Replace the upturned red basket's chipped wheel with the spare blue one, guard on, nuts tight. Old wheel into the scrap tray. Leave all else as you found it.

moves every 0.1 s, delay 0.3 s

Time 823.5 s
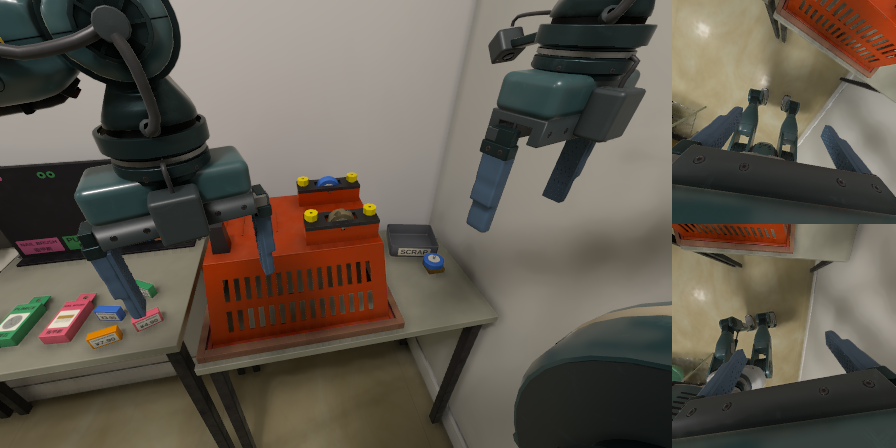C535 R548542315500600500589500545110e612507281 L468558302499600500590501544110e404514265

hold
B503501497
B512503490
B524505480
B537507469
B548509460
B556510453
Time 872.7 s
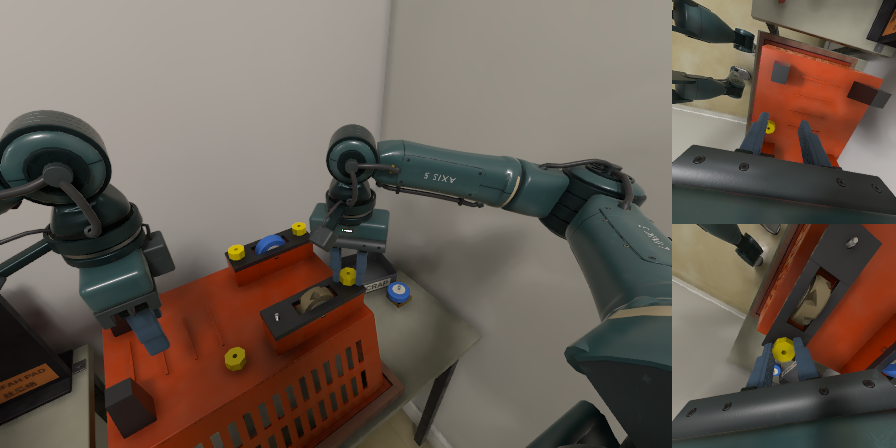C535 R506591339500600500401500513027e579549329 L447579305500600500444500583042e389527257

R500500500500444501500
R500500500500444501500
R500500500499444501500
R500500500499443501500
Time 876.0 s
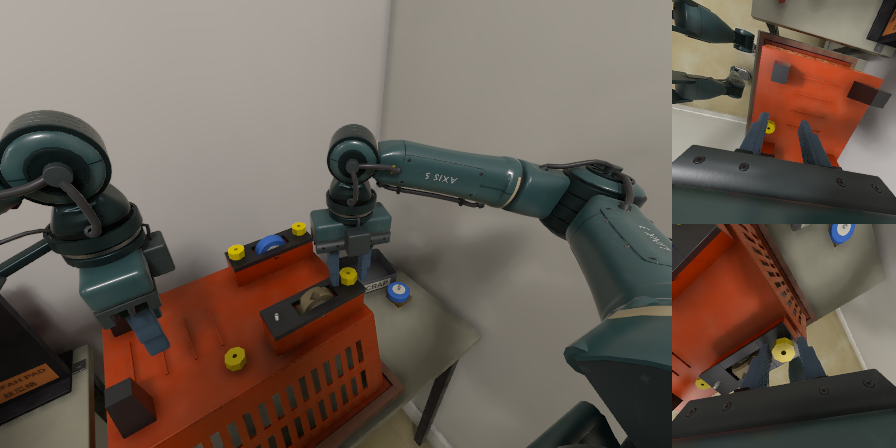C535 R505591339500600500599500514037e579549329 L447579305500600500444500583042e389527257

R500500500500558499500
R500500500500558500500
R500500500500557500500e500497500
R500500500500557500500
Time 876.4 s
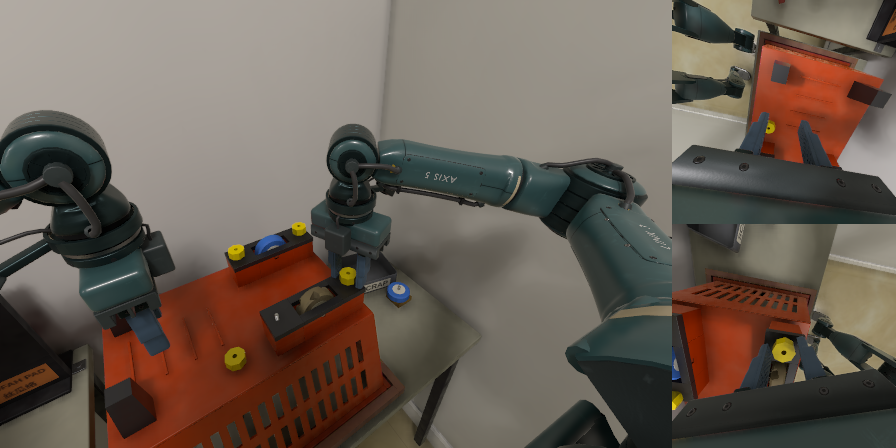C535 R505591340500600500578500438037e579549329 L447579305500600500444500583042e388527257

R500499500500557500500
R500500500500556500500
R500500500500557500500
R500500500499557499500
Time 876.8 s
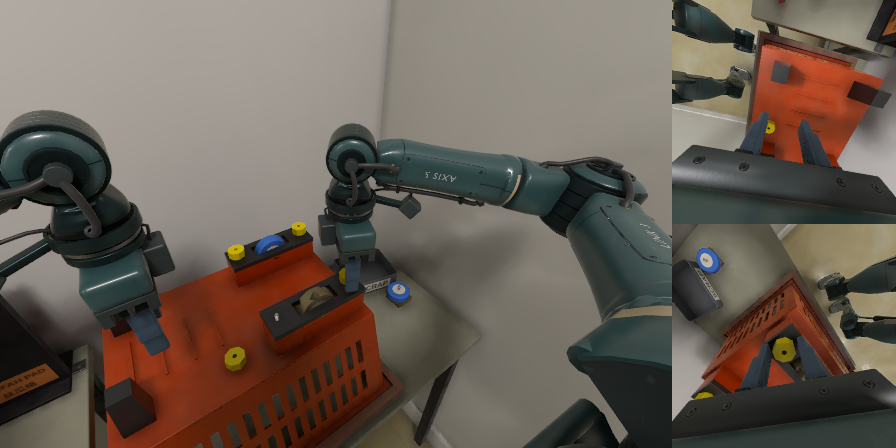C535 R505591340500600500507500400037e579549329 L447579305500600500444500583042e388527257

R500500500499557499500
R500500500500557500500e500496500
R500500500501557500500
R500500500500556500500
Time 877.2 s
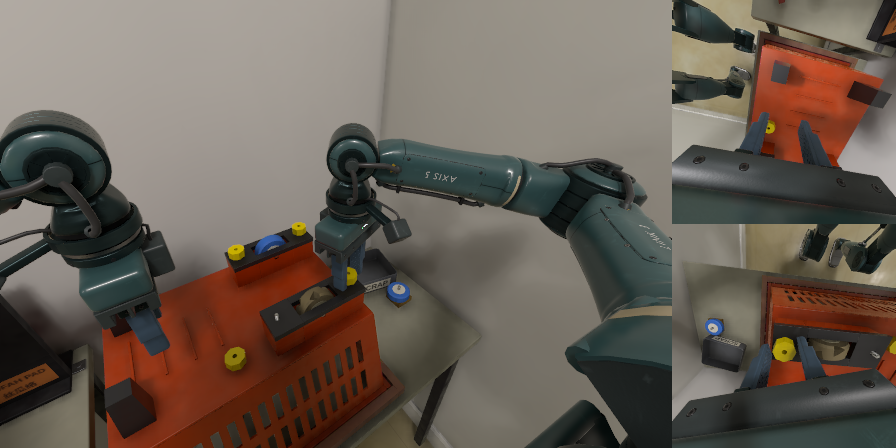C535 R506591340500600500433500426037e579549329 L447579305500600500444500583042e389527257

R500500500500557500500
R500500500500557499500
R500500500500557499500
R500500500500557500500
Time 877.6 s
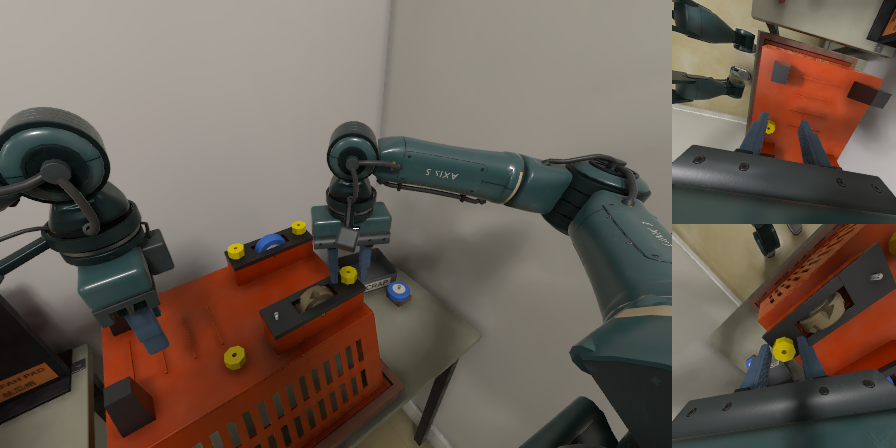C535 R505590339500600500400500498037e579548329 L447579305500600500444500583042e389527257

R500500500500557500500
R500500500500553500500
R500500500499535500500
hold
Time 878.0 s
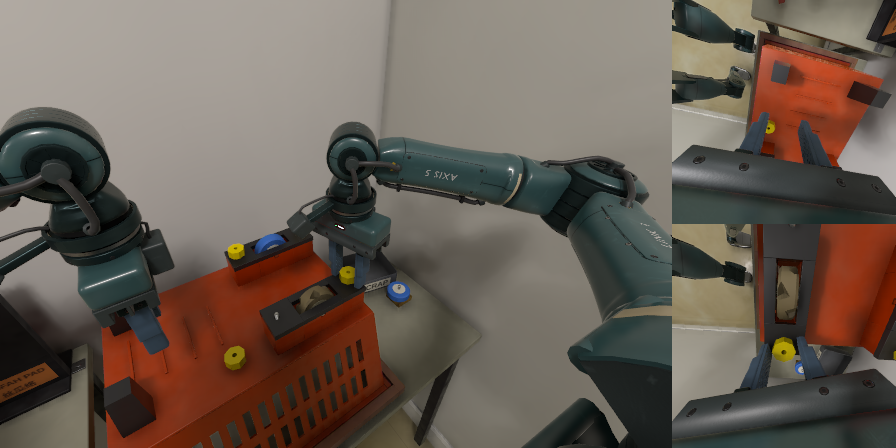C535 R505590339500600500430500571037e579548329 L447579305500600500444500583042e389527257

R500500500500502500500
R500500500500500500487
hold
hold
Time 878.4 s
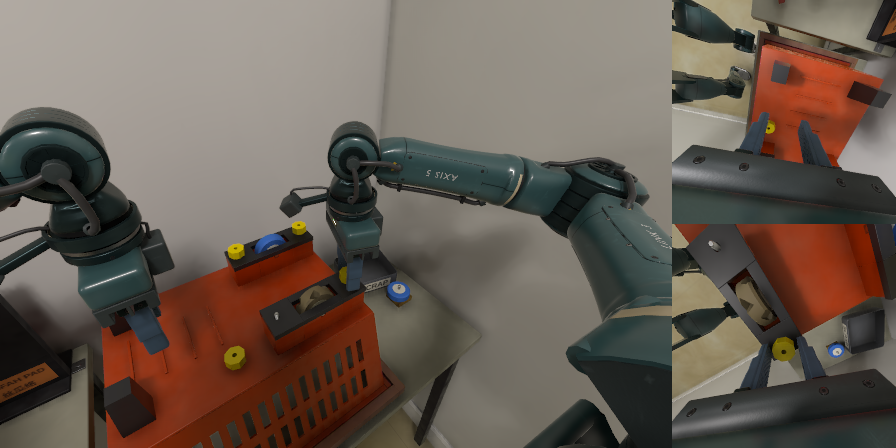C535 R506590339499600500474500596037e579549329 L447579305500600500444500583042e389527257

hold
R500500500500496500500
R500500500500477500500e500497500
R500500500500457500500
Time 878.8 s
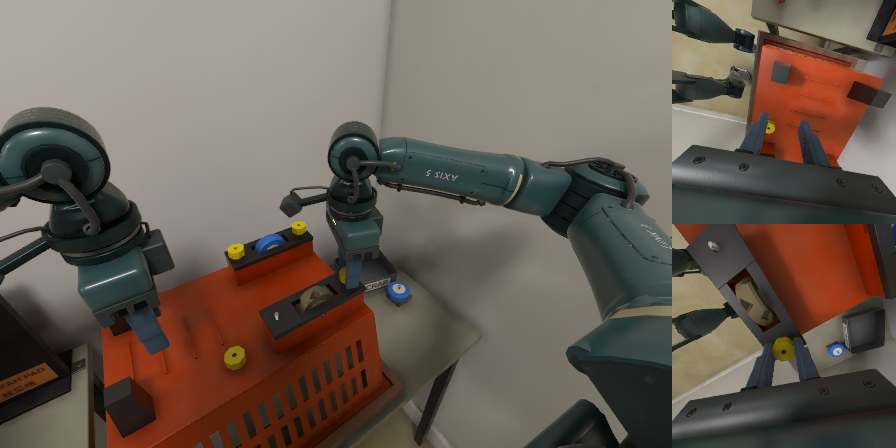C535 R505590339499600500474500597027e579549329 L447579305500600500444500583042e389527257

R500500500500446500500
R500500500500443501500
R500500500500442501500
R500500500500443501500
